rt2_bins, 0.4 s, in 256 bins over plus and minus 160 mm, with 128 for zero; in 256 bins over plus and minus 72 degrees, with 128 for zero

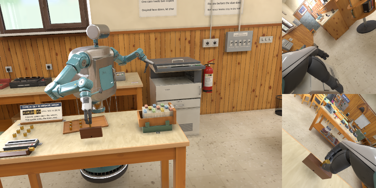R 381 -599 147, 1 -1 -100, 49 -87 1, 13, tips 16 31 124, 21 58 125, 4 58 125. L 345 470 220, 0 0 -100, -85 -52 0, 96, tips 15 12 123, 21 -106 124, 4 -106 125. Base. Camera 1101 -1473 631, -39 87 -30, 92 40 -5

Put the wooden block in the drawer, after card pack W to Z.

0 141 148 174 129 128 144 255 127 131 127 128 126 128 128 127 128 128 128 128 128 128 128 0 128 128 128 128 128 128 128 128 128 128 128 128
